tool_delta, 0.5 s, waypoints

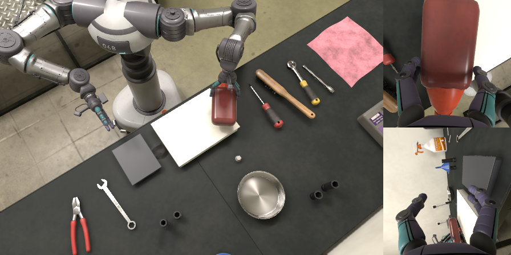R -262 840 321, 56 20 -81, -11 98 17, 60, tips 0 -36 96, 8 35 97, -8 35 97. L 112 858 436, -2 93 -37, -100 0 5, 77, tips 0 44 97, 8 -43 98, -8 -44 97. Camera 965, 0 94 35, 100 0 0

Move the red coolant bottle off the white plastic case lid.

R500500500t500499500i500500500m500500500 L494443499524501440485t500456495i500539497m500539498
